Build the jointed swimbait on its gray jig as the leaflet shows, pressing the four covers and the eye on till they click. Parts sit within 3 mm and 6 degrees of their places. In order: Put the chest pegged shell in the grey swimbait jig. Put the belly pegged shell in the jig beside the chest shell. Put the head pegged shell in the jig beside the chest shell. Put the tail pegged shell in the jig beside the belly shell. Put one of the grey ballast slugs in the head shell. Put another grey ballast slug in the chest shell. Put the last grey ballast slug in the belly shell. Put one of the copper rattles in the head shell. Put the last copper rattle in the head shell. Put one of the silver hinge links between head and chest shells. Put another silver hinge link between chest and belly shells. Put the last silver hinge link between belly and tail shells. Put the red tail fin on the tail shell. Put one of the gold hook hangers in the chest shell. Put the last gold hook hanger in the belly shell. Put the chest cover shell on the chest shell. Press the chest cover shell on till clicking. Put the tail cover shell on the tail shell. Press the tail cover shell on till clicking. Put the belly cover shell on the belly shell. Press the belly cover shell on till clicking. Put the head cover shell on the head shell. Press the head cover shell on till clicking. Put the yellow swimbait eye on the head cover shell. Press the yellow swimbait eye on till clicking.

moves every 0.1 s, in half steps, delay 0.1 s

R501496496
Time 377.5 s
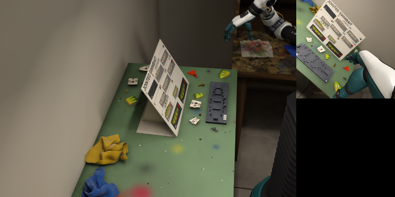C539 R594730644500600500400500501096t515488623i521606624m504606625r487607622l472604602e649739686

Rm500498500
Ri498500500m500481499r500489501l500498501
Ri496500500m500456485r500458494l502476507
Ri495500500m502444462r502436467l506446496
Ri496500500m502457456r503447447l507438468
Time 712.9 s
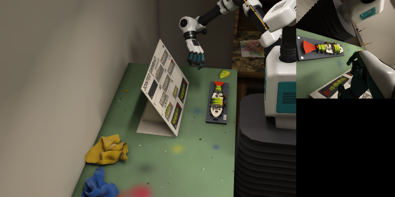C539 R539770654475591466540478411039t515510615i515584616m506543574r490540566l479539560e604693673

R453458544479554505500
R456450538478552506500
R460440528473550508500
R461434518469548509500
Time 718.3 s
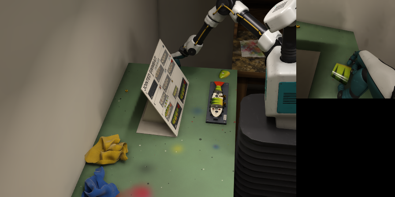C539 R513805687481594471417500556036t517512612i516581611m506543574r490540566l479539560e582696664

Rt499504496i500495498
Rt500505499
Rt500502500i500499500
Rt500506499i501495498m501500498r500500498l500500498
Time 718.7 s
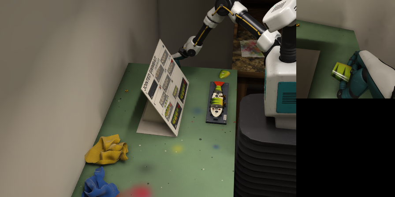C539 R512806687480594471417500556030t517516607i516577608m506543574r490540566l479539560e582696663

Rt500511498i502491497m501500497r500500497
Rt500512497i502489496l501500497
Rt500513497i502487496m500500497r500500497l501501497
Rm500500497r500500497
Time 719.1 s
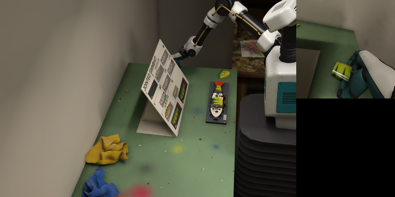C539 R512806687480594471417500556029t517517607i517578608m507543571r490540564l479539557e582696663

Rm500500497r500500497l501500498
Rm500500497r500500497l500500498
hold
R501496496m500500497r500500497l500500498
R501490496
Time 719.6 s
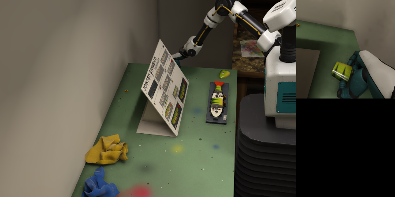C539 R512806687480594471417500556029t517517607i517578608m507543567r490540560l479540554e582696663

R501482496m500500497r500501498l500501498
R503470497
R503458497
R503452497m500501499r499501499l500501499
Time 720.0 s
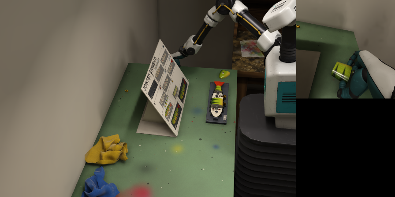C539 R512802687480594471417500556029t517517608i517578608m507543564r491541557l479541552e584692664

R503454497
R501468496
Rm500501499r500501499
hold
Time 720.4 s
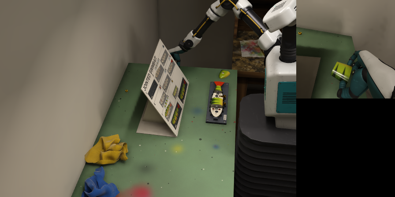C539 R512795687480594471417500556030t517517608i517578608m507544563r490542557l478542551e587689664

R503494497
hold
R504490498
R501476501503500503500
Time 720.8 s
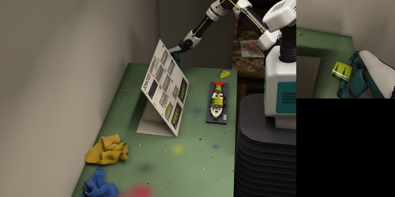C539 R512795687480594471417500556030t517517608i517578608m507545562r490542556l478542551e587689664

R495456509506498508500
R481440526513494518500
R470430540522488529500
R466424539526484536500
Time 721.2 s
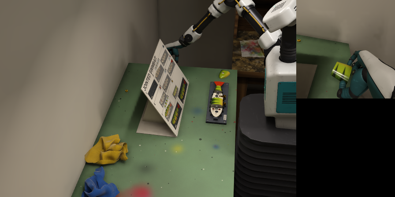C539 R507785693470593479416485551030t517517608i517578608m507545562r490542556l478542551e593687666

R464422529525482538500
R466420515521480539500
R470420505518478539500
R476418494518474539500
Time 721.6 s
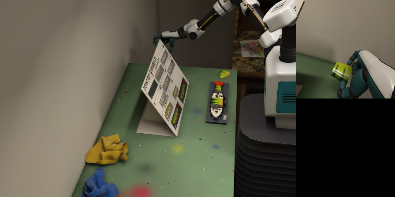C539 R499768698448584487418454534030t517517608i517578608m507545562r490542556l478542551e600688670

R483416483516472538500
R491420472514470538500
R496422463512466536500
R506428456512464534500
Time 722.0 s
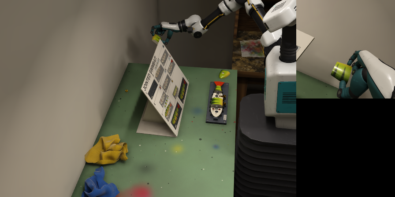C539 R495752694430570482428431511030t517517608i517578608m507545562r490542556l478542551e607691674

R514432450513462529500
R524440446513460527500
R531448444513458524500
R538460445513458521500
